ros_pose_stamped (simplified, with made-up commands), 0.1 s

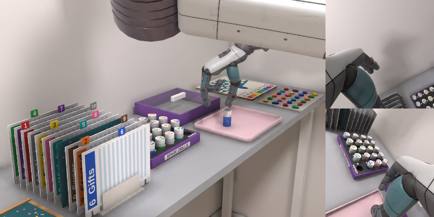R 748 -271 899, 1 0 -100, 80 60 1, 24, tips 21 27 153, 22 89 155, 9 55 92. L 831 66 1325, 0 0 -100, -100 0 0, 119, tips 22 14 152, 30 -130 154, 6 -130 154. Camera 145 890 1325, 54 -78 -33, -82 -57 0
right_pose: {position: {x: 0.7481, y: -0.2705, z: 0.8990}, orientation: {x: 0.450, y: 0.893, z: 0.002, w: 0.004}}
right_gripper: {position: 0.0244}
right_thumb: {thumb_x: 0.0213, thumb_y: 0.0271, thumb_z: 0.1530}
right_index: {index_x: 0.0220, index_y: 0.0893, index_z: 0.1549}
right_middle: {middle_x: 0.0089, middle_y: 0.0545, middle_z: 0.0925}
left_pose: {position: {x: 0.8314, y: 0.0661, z: 1.3250}, orientation: {x: 0.707, y: -0.707, z: 0.000, w: 0.000}}
left_gripper: {position: 0.1190}
left_thumb: {thumb_x: 0.0215, thumb_y: 0.0135, thumb_z: 0.1519}
left_index: {index_x: 0.0299, index_y: -0.1296, index_z: 0.1536}
left_middle: {middle_x: 0.0058, middle_y: -0.1302, middle_z: 0.1545}

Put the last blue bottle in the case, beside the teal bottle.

right_pose: {position: {x: 0.7407, y: -0.3153, z: 0.8870}, orientation: {x: 0.458, y: 0.889, z: -0.001, w: 0.001}}
right_gripper: {position: 0.0242}
right_thumb: {thumb_x: 0.0209, thumb_y: 0.0273, thumb_z: 0.1531}
right_index: {index_x: 0.0223, index_y: 0.0895, index_z: 0.1542}
right_middle: {middle_x: 0.0089, middle_y: 0.0547, middle_z: 0.0926}
left_pose: {position: {x: 0.8313, y: 0.0657, z: 1.3252}, orientation: {x: 0.707, y: -0.707, z: 0.000, w: 0.000}}
